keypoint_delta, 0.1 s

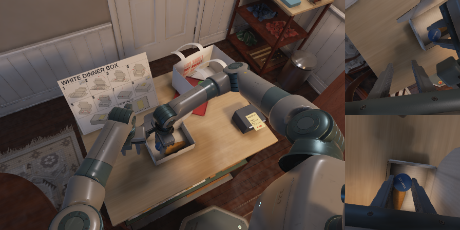R -16 1010 427, -7 100 -4, -44 0 90, 43. L -129 900 357, 0 100 0, 99 0 10, 46. Base. Camera 1106, 3 86 51, 100 -4 0

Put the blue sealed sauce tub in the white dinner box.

R494501500497500504501500493 L501500500 B500500500
